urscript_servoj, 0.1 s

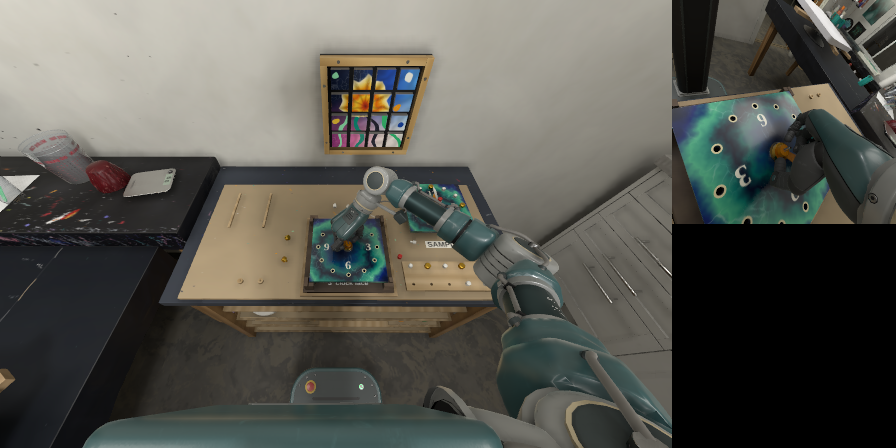R joints 53 32 -65 84 96 -83 -81, 475 -36 864, 0 1 -100, -56 83 1, 15, tips 18 25 107, 18 68 108, 6 43 69, -10 41 60, -22 41 54. Torso joints 742. Base. Head 0 54. Camera 127 -3 1453, 59 0 -81, 0 -100 0
servoj([0.9301, 0.5530, -1.1309, 1.4606, 1.6733, -1.4514, -1.4223])
rq_move(214)
set_thumb([0.018, 0.025, 0.107])
set_index([0.018, 0.068, 0.108])
set_middle([0.006, 0.043, 0.069])
set_ring([-0.010, 0.041, 0.060])
set_little([-0.022, 0.041, 0.054])
set_torso([0.742])
set_base([0.000, 0.000, 0.0000])
set_head([-0.0014, 0.9410])

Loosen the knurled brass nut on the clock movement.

servoj([0.9193, 0.5699, -1.1198, 1.4874, 1.6648, -1.4195, -1.3647])
rq_move(216)
set_thumb([0.017, 0.026, 0.107])
set_middle([0.006, 0.043, 0.073])
set_ring([-0.010, 0.039, 0.064])
set_little([-0.021, 0.039, 0.057])
set_base([0.000, 0.000, -0.0002])
